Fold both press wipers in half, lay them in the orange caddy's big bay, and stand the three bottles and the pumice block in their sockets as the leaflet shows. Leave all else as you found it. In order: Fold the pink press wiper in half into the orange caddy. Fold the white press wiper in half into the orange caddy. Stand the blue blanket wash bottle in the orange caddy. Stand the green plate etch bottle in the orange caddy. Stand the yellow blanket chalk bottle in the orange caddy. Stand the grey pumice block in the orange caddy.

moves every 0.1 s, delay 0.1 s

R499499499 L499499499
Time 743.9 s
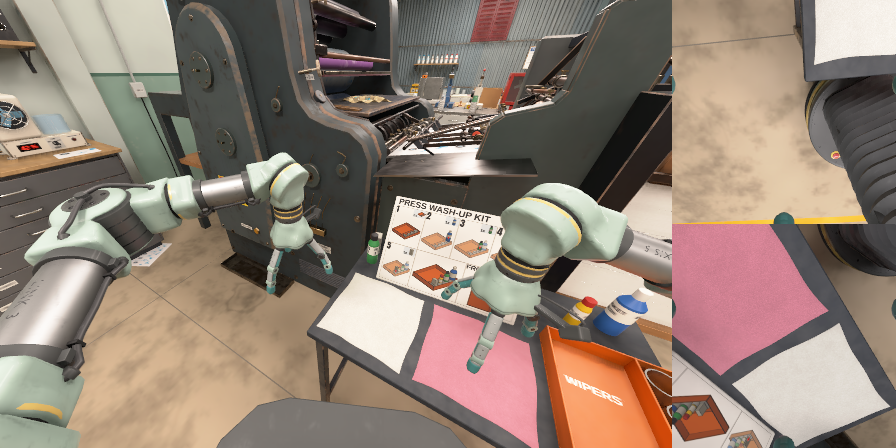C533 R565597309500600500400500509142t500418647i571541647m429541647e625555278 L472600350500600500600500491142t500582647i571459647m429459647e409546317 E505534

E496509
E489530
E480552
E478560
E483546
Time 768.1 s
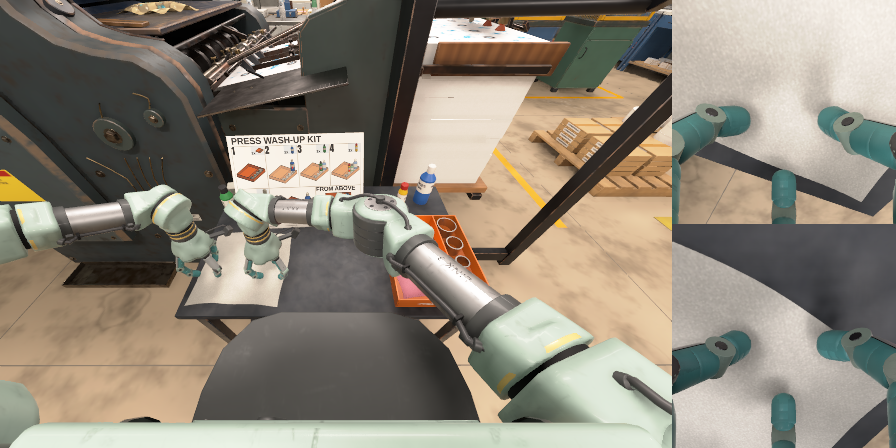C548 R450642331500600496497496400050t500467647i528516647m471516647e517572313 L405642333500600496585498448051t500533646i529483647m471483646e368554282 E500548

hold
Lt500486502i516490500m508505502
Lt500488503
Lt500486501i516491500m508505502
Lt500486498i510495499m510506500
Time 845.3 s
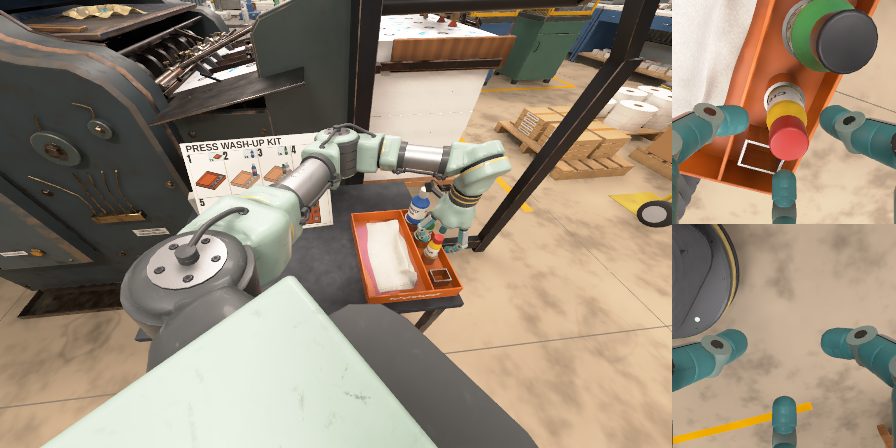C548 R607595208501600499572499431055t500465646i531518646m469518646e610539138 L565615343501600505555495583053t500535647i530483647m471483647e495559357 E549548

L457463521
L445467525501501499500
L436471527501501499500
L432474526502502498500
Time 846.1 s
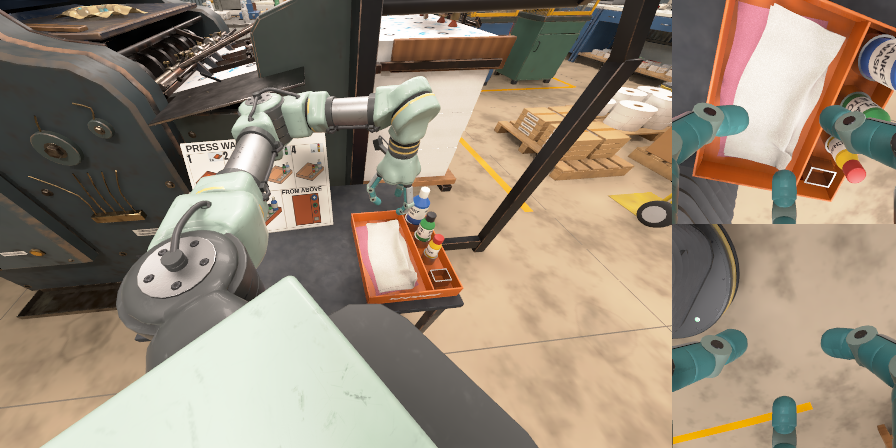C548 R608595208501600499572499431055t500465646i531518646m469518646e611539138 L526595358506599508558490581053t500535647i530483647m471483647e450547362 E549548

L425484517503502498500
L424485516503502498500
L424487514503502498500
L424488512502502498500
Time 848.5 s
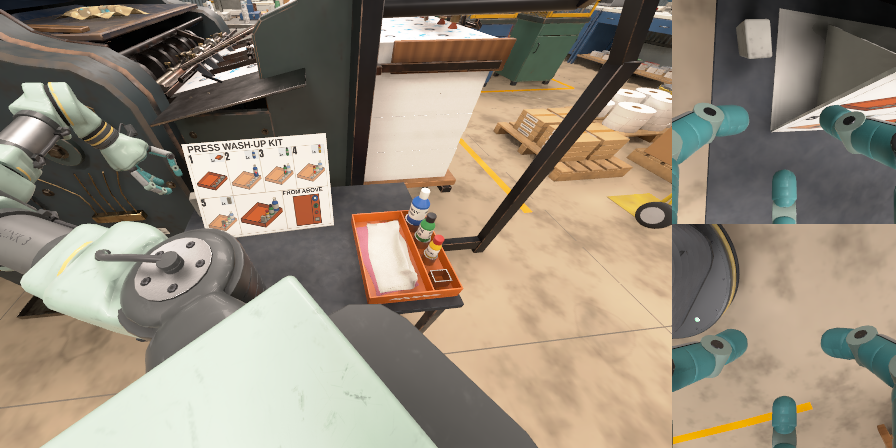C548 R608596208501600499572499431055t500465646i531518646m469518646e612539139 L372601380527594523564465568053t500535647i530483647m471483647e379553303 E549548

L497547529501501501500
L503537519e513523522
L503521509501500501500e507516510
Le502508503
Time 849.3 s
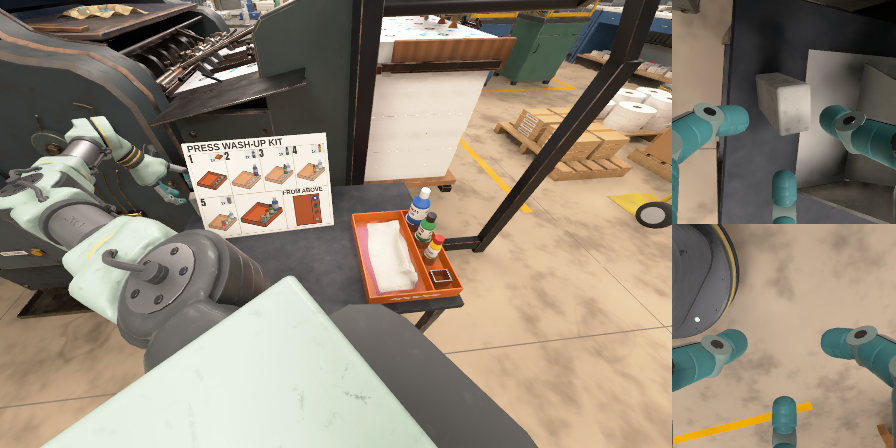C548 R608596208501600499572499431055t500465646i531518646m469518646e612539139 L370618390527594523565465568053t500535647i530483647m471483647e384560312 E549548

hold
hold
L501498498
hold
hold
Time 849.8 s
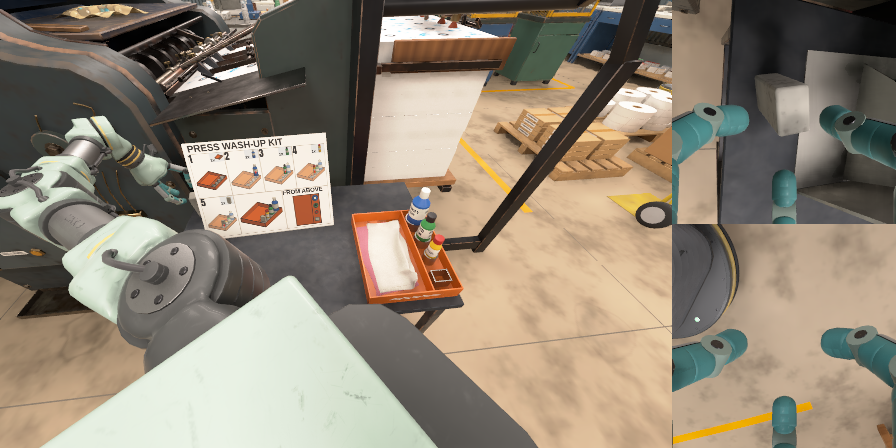C548 R608596208501600499572499431055t500465646i531518646m469518646e612539138 L371618390527594523565465568053t500535647i530483647m471483647e384560312 E549548

hold
L502507501500499499500
L504515503499498499500
L506520505
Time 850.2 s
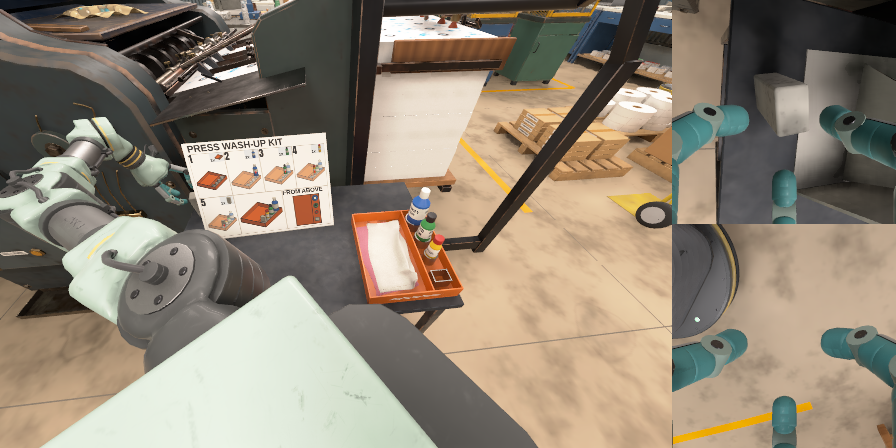C548 R608596208501600499572499431055t500465646i531518646m469518646e612539139 L371621390527593523563465569053t500535647i530483647m471483647e384561313 E549548

L506520506500498500500
L506519505
L505517503
L503510501
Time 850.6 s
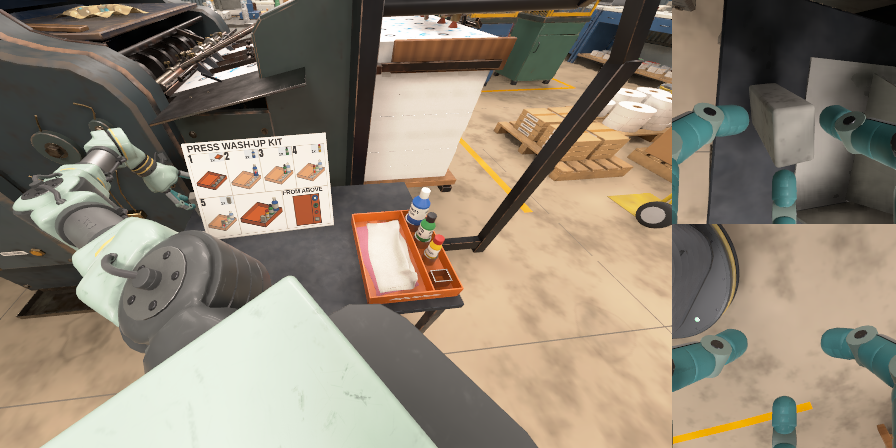C548 R608596208501600499572499431055t500465646i531518646m469518646e612539138 L373628392527593524562465570053t500535647i530483647m471483647e386565315 E549548

L501504500
hold
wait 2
Lt500495500i495503500m505503500
hold
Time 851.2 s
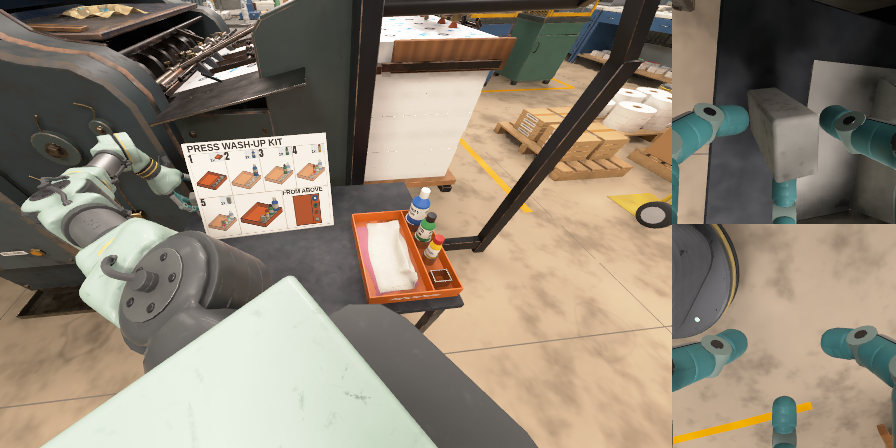C548 R608596208501600499572499431055t500465646i531518646m469518646e612539138 L374629393527593524562465570052t500535647i530483647m471483647e386566315 E549548

Lt500495500m505503500
Lt500495500i495503500m505503500
Lt500495500i495503500m505503500
Lt500495500i495503500m505503500
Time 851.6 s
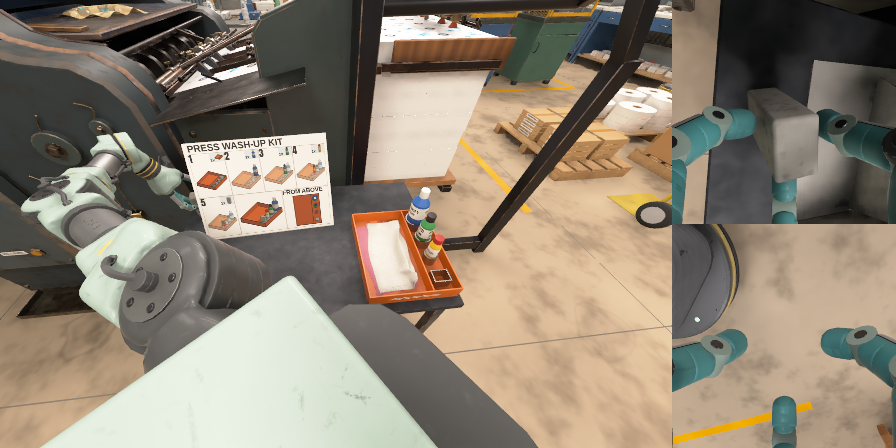C548 R608596208501600499572499431055t500465646i531518646m469518646e612539138 L374629393527593524562465570039t500528647i524486647m477487647e386566315 E549548

Lt500495500i495503500m505503500
Lt500499500i499500500m505503500
Lm506503499
Lt500493497i491506496m508504496
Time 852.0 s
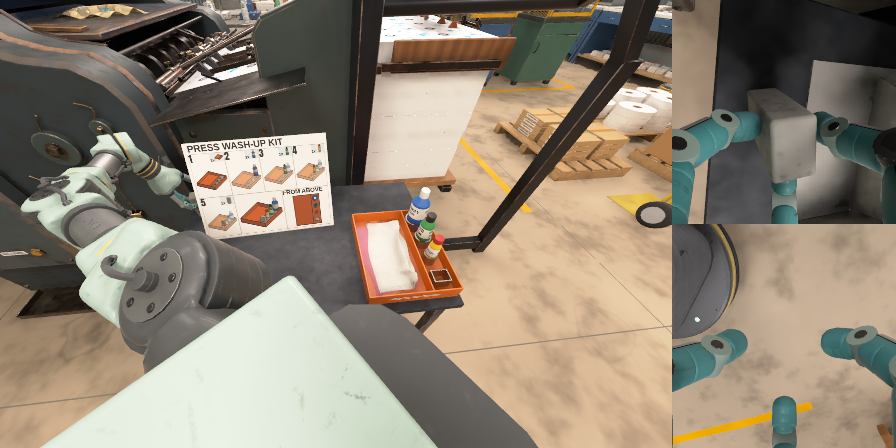C548 R608596208501600499572499431055t500465646i531518646m469518646e612539139 L374629393527593524562465570032t500526647i522487648m481489648e386566315 E549548

Lt500486494i483510492m514508492
Li483511492
hold
Lm511506494
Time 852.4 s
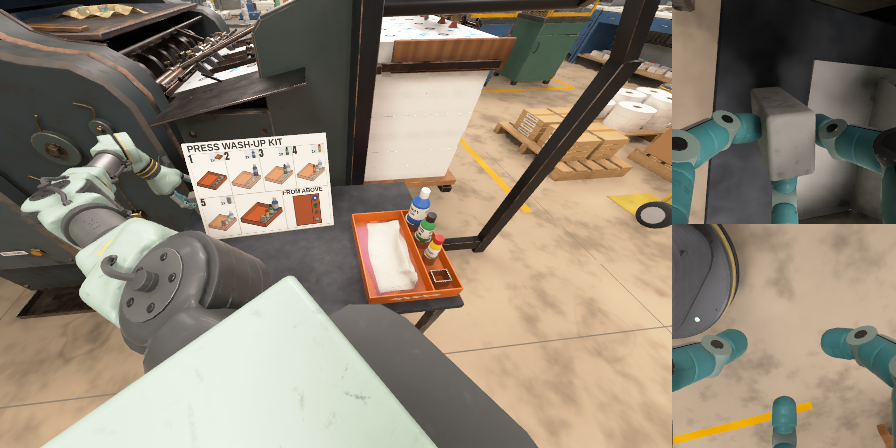C548 R608596208501600499572499431055t500465646i531518646m469518646e612539138 L373629393527593524562465570027t500523646i520488647m484491646e386566315 E549548

hold
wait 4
Lt500489496i485512492
hold
hold
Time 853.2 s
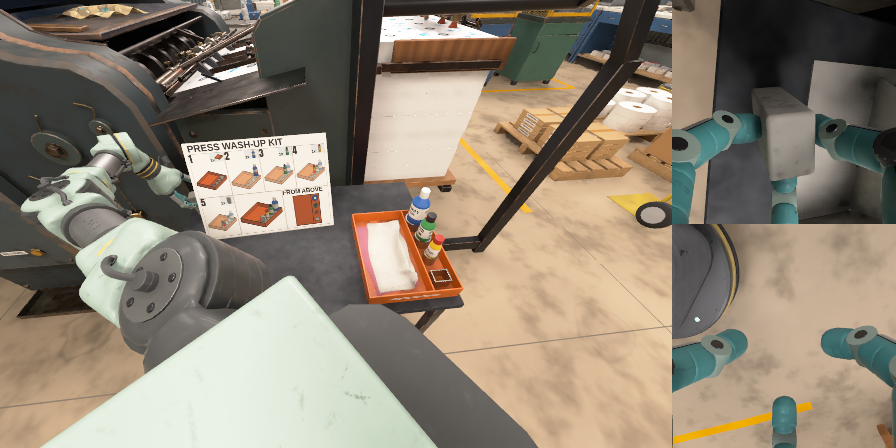C548 R608596208501600499572499431055t500465646i531518646m469518646e612539138 L374629393527593524562465570027t500523646i520488647m484491646e386566315 E549548

L500486498
L499473498500499500500
L497457496500498500500e493481493
L496447493500497500500e492478489
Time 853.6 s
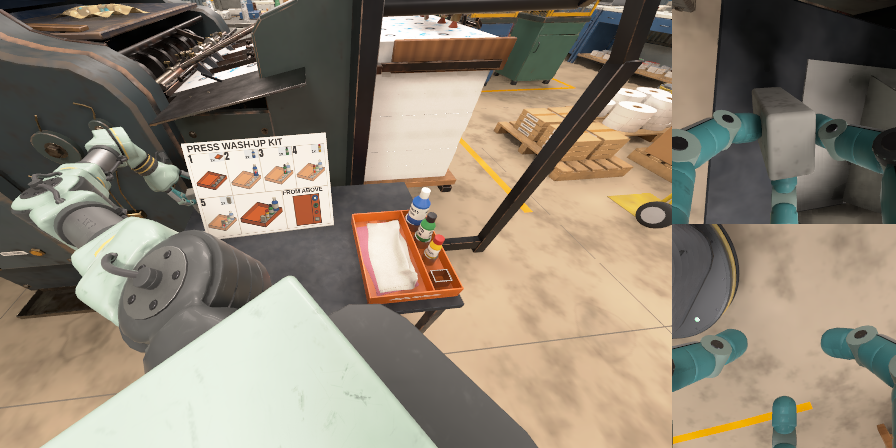C548 R608596208501600499572499431055t500465646i531518646m469518646e612539138 L373622392526594524562465570027t500523646i520488647m485491646e385562314 E549548

L494437489500495500500t500488495i484513491m512506494e490473484
L493431485500493500500t500486495i482514490m514507493e489469481
L493427481500491500500t500484494i480515488m515508492
L496425478500490500500t500484493i479516487m516509491
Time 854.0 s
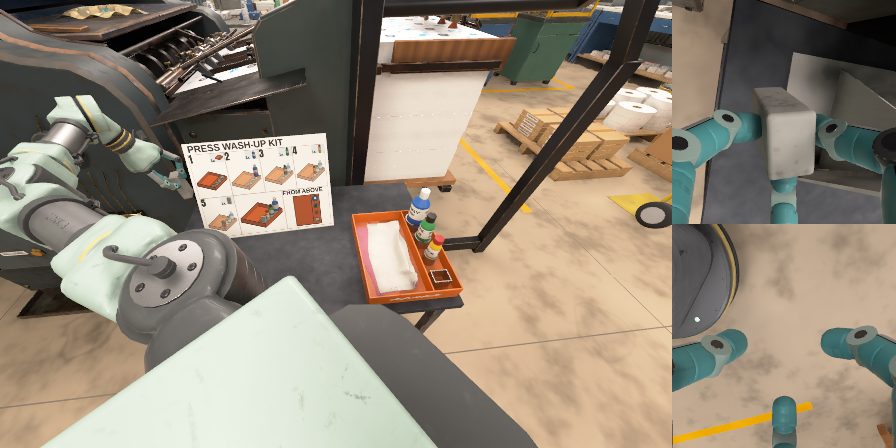C548 R608596208501600499572499431055t500465646i531518646m469518646e612540138 L371601388524594526556465575026t500523646i520488647m485491646e381553307 E549548

L503425476500490501500
L514427475500489501500e492467475
L529434474500489500500
L543443475499488500500
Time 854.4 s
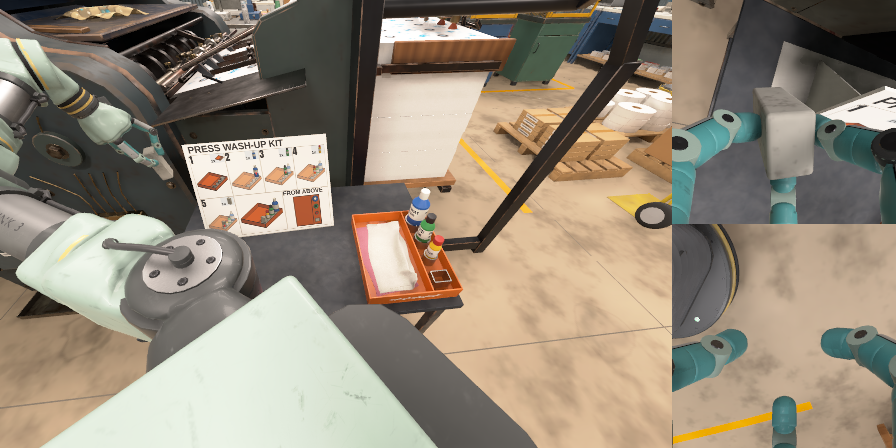C548 R608596208501600499572498431055t500465646i531518646m469518646e612539139 L375575380519594529546466582026t500522646i520488647m485491646e378540298 E549548

L557456477499488500500
L566468479499487500500e498496491
L573482481500487500500e499505499
L576490484500486500500e501510509
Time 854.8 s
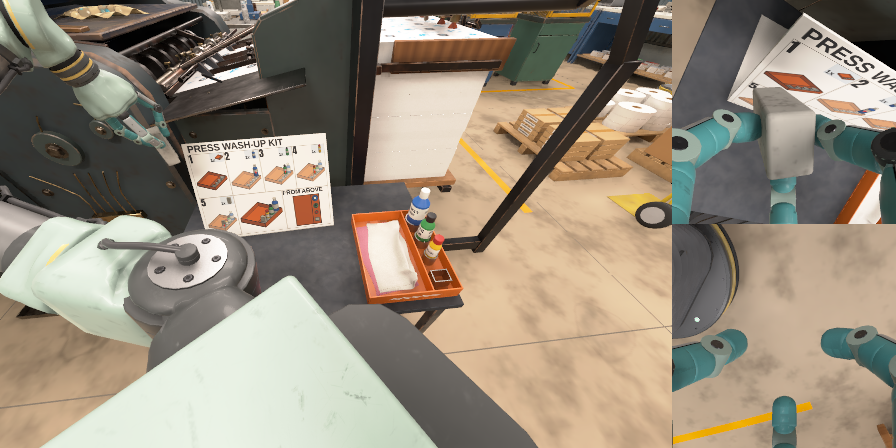C548 R608596208501600499572499431055t500465646i531518646m469518646e612539139 L396562373514594531533467588026t500522646i520488647m485491645e377537293 E549548

L577497485500486500500e505509521
L578501486499486500500
L578505486499486500500
L577508485499486500500
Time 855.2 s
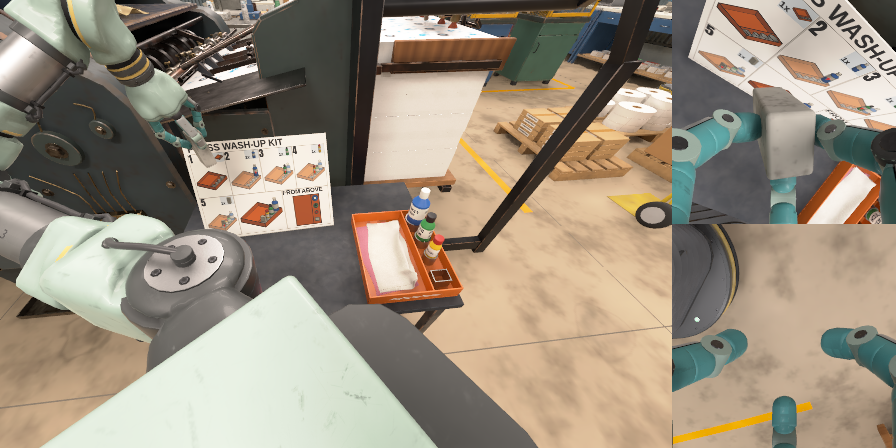C548 R608596208501600499572499431055t500465646i531518646m469518646e612539139 L423563369507594532518467593026t500522646i520488647m485491645e379539302 E549548

L576510485499486500500t501484493i478516486m514509492
L576511484499486499500e533502561
L576512484499485500500e543505570
L573513485499486500500e551507571
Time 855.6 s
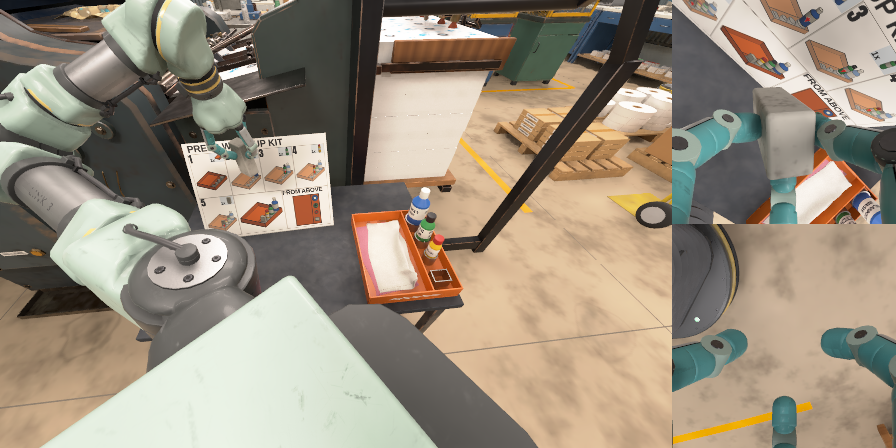C548 R608596208501600499572499431055t500465646i531518646m469518646e612539139 L450567364501595532502468595026t500522646i520488647m485491646e389540322 E549548

L556511488499489499500
L537507491500493499500
L522503493500495499500
L516502494500496500500
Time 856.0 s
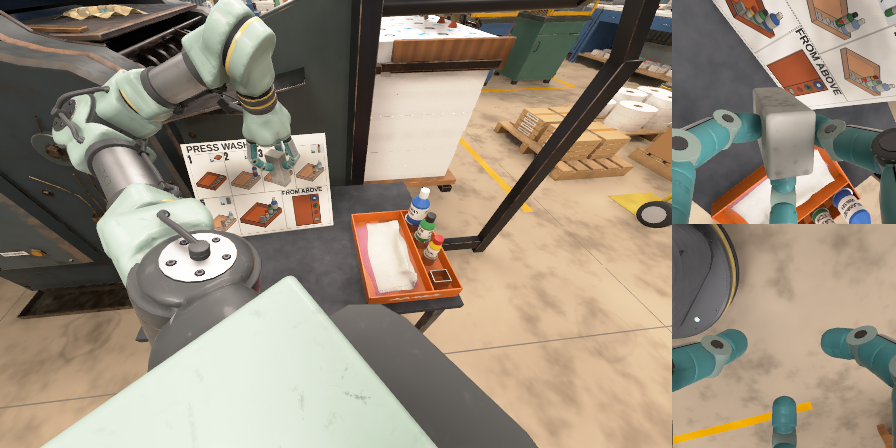C548 R608596208501600499572499431055t500465646i531518646m469518646e611539138 L465570360498595532492468594026t500522646i520488647m485491646e402542338 E549548

L516503495499497500500
L517504496499497500500
L518504496499497500500t501484493i477517485m513508493
L518503495500497500500
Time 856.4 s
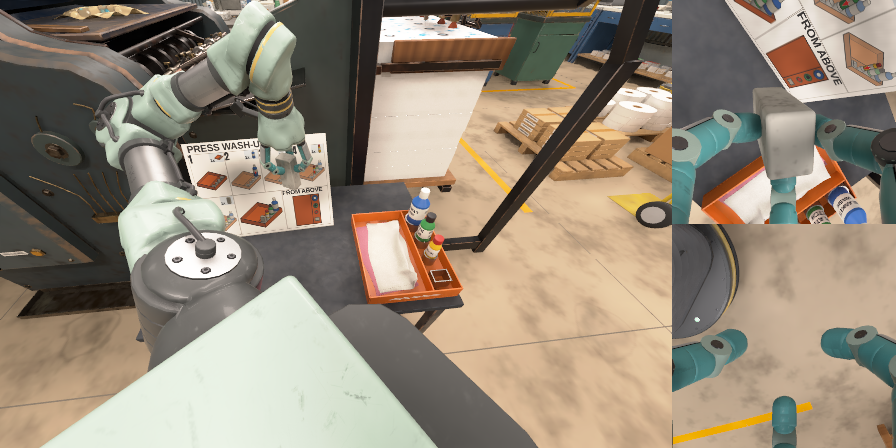C548 R608596208501600499572499431055t500465646i531518646m469518646e611539138 L471572359496595531488469594026t500522646i520488647m485491646e411546345 E549548

L528505492500495500500
L545509488500491500500
L562514483500488501500e571488535
L572517481500487501500e583485533
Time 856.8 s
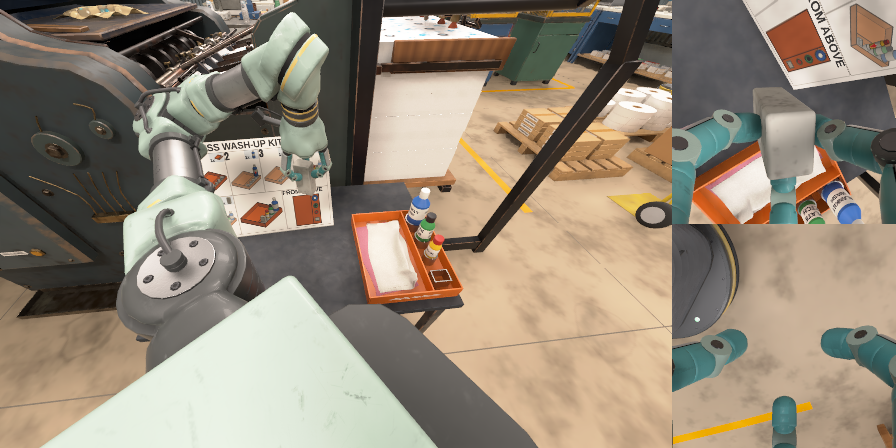C548 R608596208501600499572499431055t500465646i531518646m469518646e612539138 L486575356494595530479469593026t500522646i520488647m485491646e426544354 E549548

L574519479500487501500t501484493m512508493e587485526
L573520477499487500500t501484493e587489518
L571520476499487499500t501484493e584493511
L570521476499488499500t501484493m512508494e582494504
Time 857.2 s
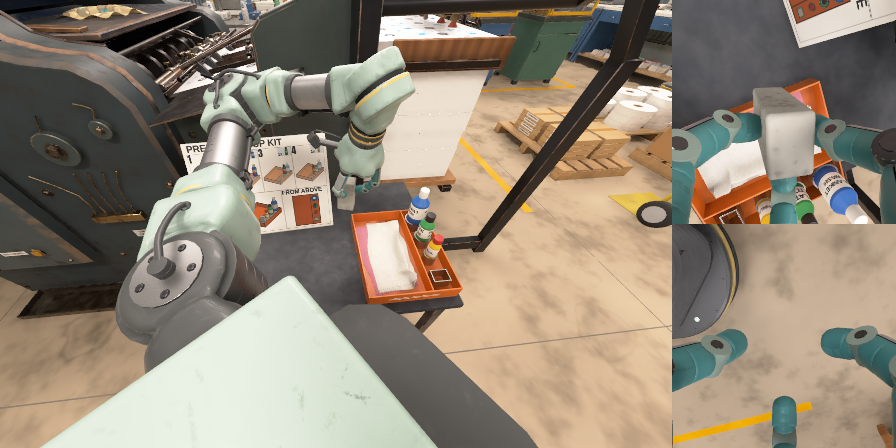C548 R608596208501600499572499431055t500465646i531518646m469518646e611539138 L511582349488595528465469589026t500522646i520488647m485491646e456539362 E549548

L570523475499488499500t501484493e581494497
L570524474499489499500t501484493e579494491
L569525473499489499500t501484493e577495485
L568526473499490499500t501484493
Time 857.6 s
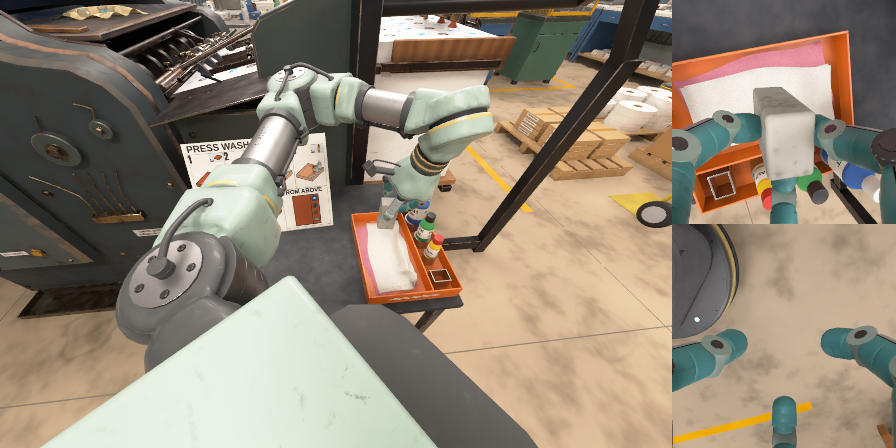C548 R608596208501600499572499431055t500465646i531518646m469518646e611539138 L535591340484595526454470583026t500522646i520488647m485491646e484537360 E549548

L566528472499491499500t501484493
L564532471499492499500t501484493
L557535473499494499500t501484493
L547537476500496499500t501484493m512507494
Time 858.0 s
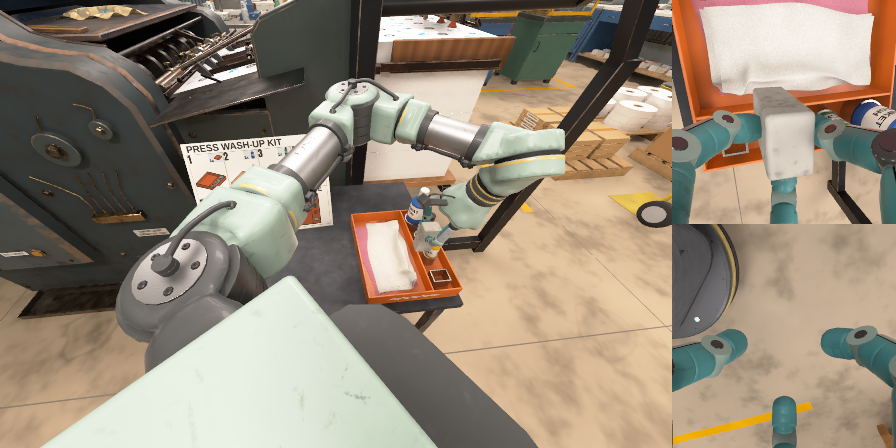C548 R607596208501600499572499431055t500465646i531518646m469518646e610539138 L558602330481595523446470578026t500522646i520488647m485491646e508543351 E549548

L535535481t501484493
L524531486t501484493
L515523491t501484493
L506513496t501484493i477518484
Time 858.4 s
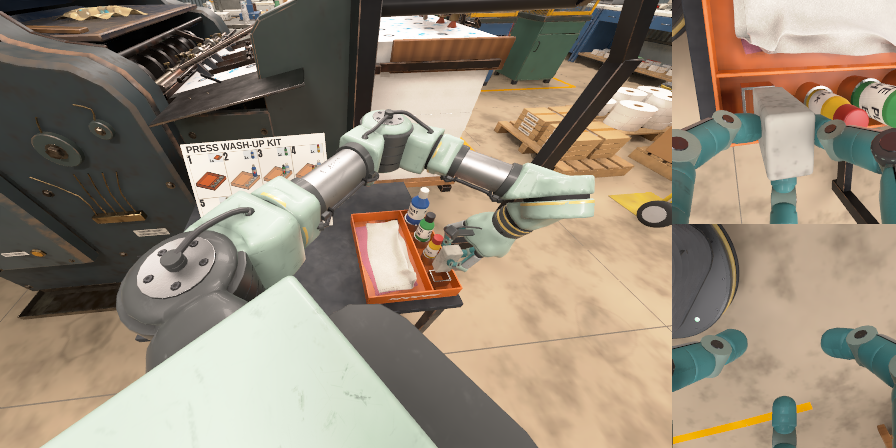C548 R607596208501600499572499431055t500465646i531518646m469518646e610539138 L569613325481595523444470577026t500522646i520488647m485491646e518552345 E549548

Lt501484493
L499500500t501484493
Lt501484493i478518485
Lt501484493
Lt501484493
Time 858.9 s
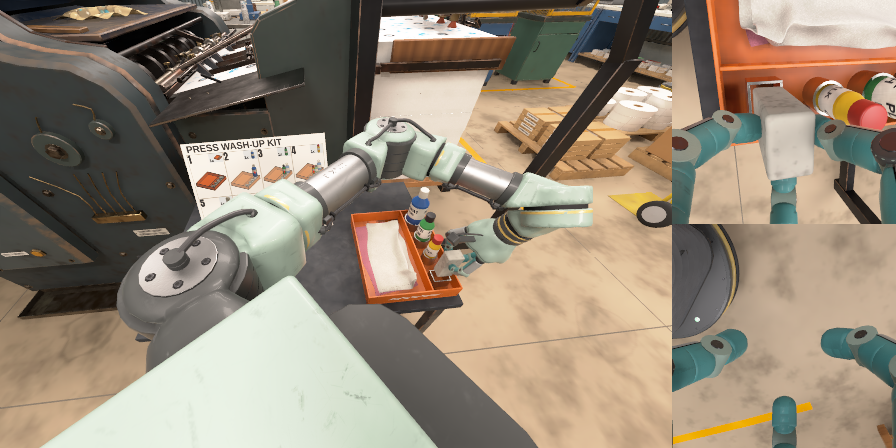C548 R607596208501600499572499431055t500465646i531518646m469518646e610539138 L569615325481596523444470577026t500522646i520488647m485491646e519553345 E549548

Lt501484493
L498498501t501484492
Lt501484492
Lt501484493m511507494
Lt501485493
Lt501485493
Lt501485493
L498499500t501484493
L499501501499499500500t501484493
L499503501498499499500t501484493
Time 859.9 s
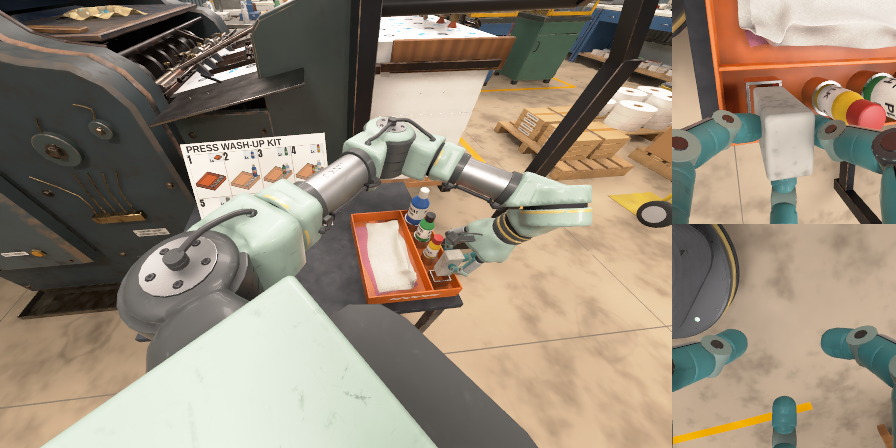C548 R607596208501600499572499431055t500465646i531518646m469518646e610539138 L569615325481596523444471577026t500522646i520488647m485491646e518553345 E549548

L499505502498499499500t501485493
L499505501498499499500t501485493
L499505501t501484493i478519484
L499505501t501484493
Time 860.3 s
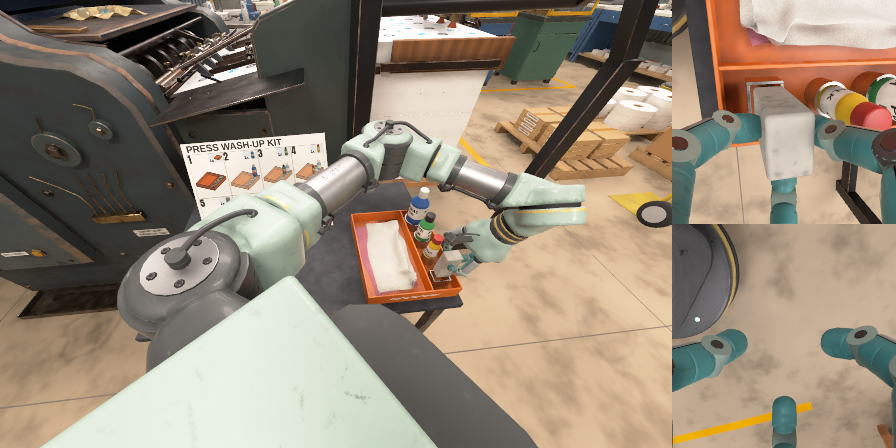C548 R607596208501600499572499431055t500465646i531518646m469518646e610539138 L569617325482596520443473577026t500522646i520488647m485491646e517555345 E549548

L499505501t501485494m511506495
L499505500t501485494i479518485
L499505500t501485494
L499505500t501484493i478519485
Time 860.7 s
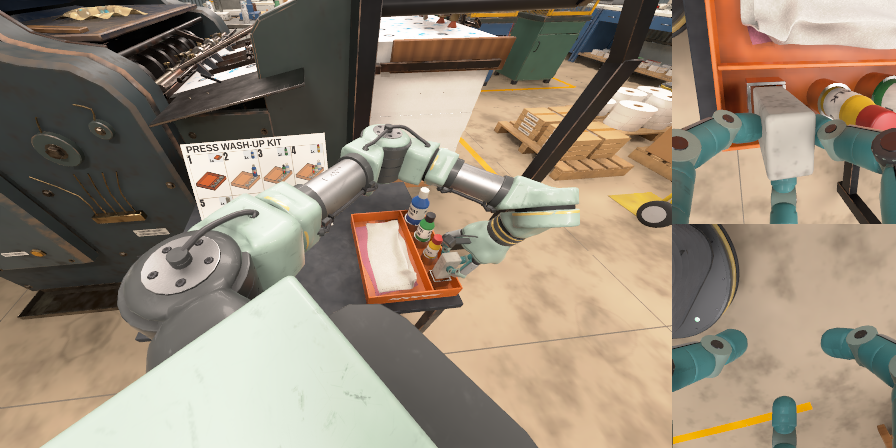C548 R607596208501600499572499431055t500465646i531518646m469518646e610539138 L570619325482596520443473577026t500522646i520489647m485491646e517557345 E549548

L499505500t501483493i478519484
L499505500t501484493
L499506500t501484493i479518485
L498506500t501485493
